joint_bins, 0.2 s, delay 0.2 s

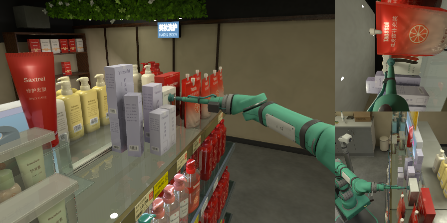R joints 1 -2 -1 91 73 54 -24, 674 206 1438, 71 71 0, 16 -16 -97, 0. Torso joints 431. Camera -137 479 1652, 91 -29 -30, -31 -95 -1

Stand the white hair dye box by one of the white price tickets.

130 132 124 118 117 131 142 0 128
